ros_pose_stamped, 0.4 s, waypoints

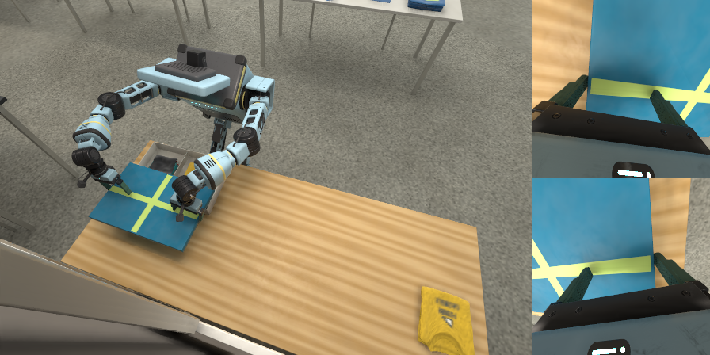R 697 -199 129, 9 22 -97, 2 -98 -22, 109. L 697 149 126, 7 -20 -98, -1 -98 20, 110. Base. Camera 1030 636 1136, -50 -19 -84, -33 94 -2
right_pose: {position: {x: 0.6974, y: -0.1990, z: 0.1289}, orientation: {x: -0.993, y: -0.005, z: -0.044, w: 0.109}}
right_gripper: {position: 0.1087}
left_pose: {position: {x: 0.6972, y: 0.1488, z: 0.1261}, orientation: {x: 0.994, y: -0.002, z: 0.038, w: 0.100}}
left_gripper: {position: 0.1100}
base: {forward: 0.0000, left: 0.0000, turn_left: 0.000}

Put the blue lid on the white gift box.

right_pose: {position: {x: 0.6906, y: -0.1958, z: 0.1301}, orientation: {x: -0.992, y: -0.007, z: -0.044, w: 0.115}}
right_gripper: {position: 0.1075}
left_pose: {position: {x: 0.6906, y: 0.1453, z: 0.1268}, orientation: {x: 0.994, y: -0.003, z: 0.038, w: 0.105}}
left_gripper: {position: 0.1097}
